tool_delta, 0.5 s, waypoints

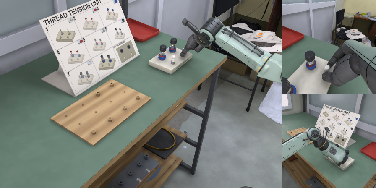R 237 673 1253, -43 87 23, 48 0 88, 3, tips 21 40 149, 22 71 150, 8 54 76, -14 52 67. Camera 721, 3 59 81, 100 -6 0

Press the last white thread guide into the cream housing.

R500500501500500500523t499484500i498518500m500499510r500497510
